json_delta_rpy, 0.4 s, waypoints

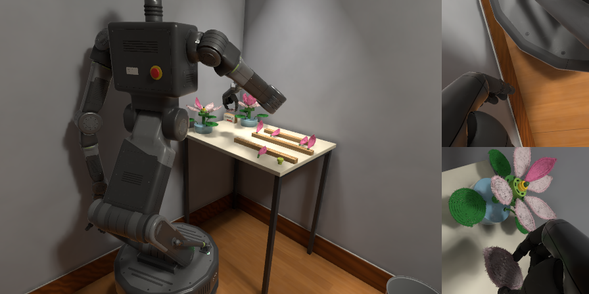R 481 -145 914, 27 -14 -95, 18 98 -9, 22, tips 15 21 124, 15 72 125, 6 44 64, -10 41 58, -21 41 52. L -154 289 415, -67 10 -73, -74 -3 67, 96, tips 15 12 123, 21 -106 124, 4 -106 125, -13 -107 122, -28 -104 102. Base. Camera -910 -615 1256, 87 33 -36, 37 -93 3

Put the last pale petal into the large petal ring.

{"right": {"position": {"x": -30.2, "y": 77.4, "z": 55.7}, "rotation": {"roll": 6.6, "pitch": 14.2, "yaw": 1.8}, "grip": 0.08, "thumb": {"thumb_x": 0.9, "thumb_y": 14.4, "thumb_z": -2.9}, "index": {"index_x": 1.7, "index_y": -13.4, "index_z": -2.9}, "middle": {"middle_x": 0.0, "middle_y": 0.5, "middle_z": -1.1}, "ring": {"ring_x": 0.1, "ring_y": 2.0, "ring_z": -1.9}, "little": {"little_x": 0.0, "little_y": 1.1, "little_z": -1.2}}, "left": {"position": {"x": -0.2, "y": -0.1, "z": 0.0}}, "base": {"forward": 0.1, "left": 0.1, "turn_left": 0.0}}
